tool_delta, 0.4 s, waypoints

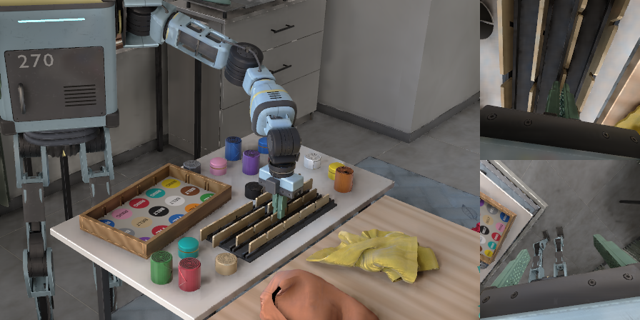R -603 654 1549, 0 100 0, -97 0 -25, 110. L 137 990 1615, 1 100 0, 76 0 -65, 3. Base. Camera 1025, 2 46 89, 100 -3 0

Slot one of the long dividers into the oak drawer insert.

R500500500 L499499479500500500497 B500500500
